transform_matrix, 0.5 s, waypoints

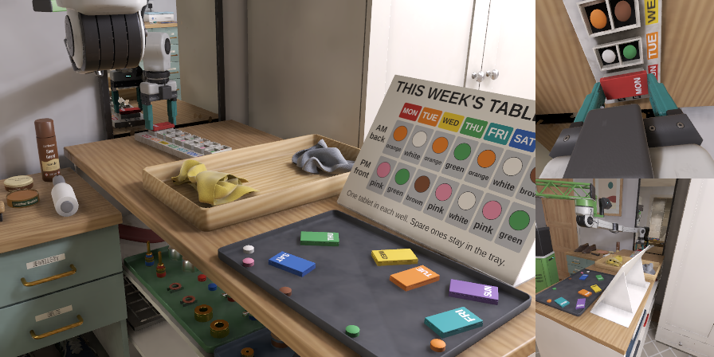R 871 371 54, 0 0 -100, -95 31 0, 69. Base. Camera -363 -707 464, 81 47 -34, 50 -87 0
matrix: -0.306 -0.952 -0.003 0.871 -0.952 0.306 0.002 0.371 -0.001 0.003 -1.000 0.054; gripper: 0.069
base: 0.000 0.000 0.000

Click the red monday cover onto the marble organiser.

matrix: -0.298 -0.955 0.003 0.871 -0.955 0.298 -0.004 0.371 0.003 -0.004 -1.000 0.045; gripper: 0.059
